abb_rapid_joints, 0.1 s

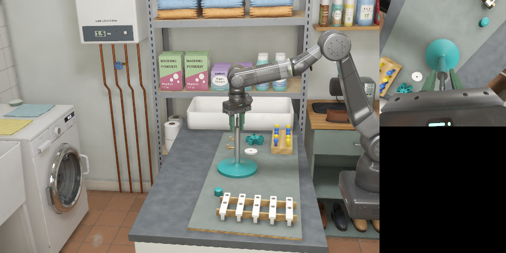R joints -3 34 67 0 79 -125, 609 -32 195, 0 0 -100, 78 63 0, 34. Torso joints 454. Base. Camera 544 1570 819, 15 -92 -36, -99 -14 -4
MoveAbsJ [-3.3,34.2,66.9,0.3,78.7,-125.5], vmax, fine, tool0;
g_MoveTo 34.1;
Set_torso [454.4];
Set_base [0.0,0.0,0.0];

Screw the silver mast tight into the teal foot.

MoveAbsJ [-3.3,34.1,67.1,0.3,78.8,-125.4], vmax, fine, tool0;
g_MoveTo 0.1;
Set_base [0.1,0.0,0.0];
